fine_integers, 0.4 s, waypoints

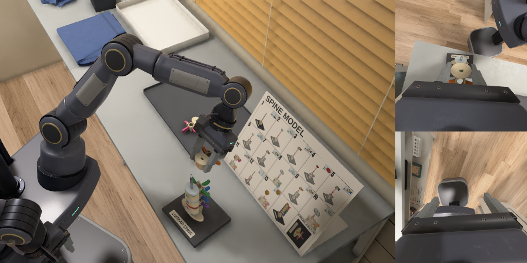R 370 -151 1042, 0 0 -100, 0 -100 0, 110. L 508 279 1059, -17 -47 -86, -95 32 0, 46. Base. Camera 866 -298 1981, -35 55 -76, 85 53 -1
36956,-15137,104246,31403,-2,-28,11000,50806,27851,105875,15612,-21796,4147,4575,0,0,0

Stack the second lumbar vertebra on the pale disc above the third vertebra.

36963,-15148,104241,31406,-2,-13,11000,49484,24530,105456,15618,-21796,4146,4037,-2,5,3
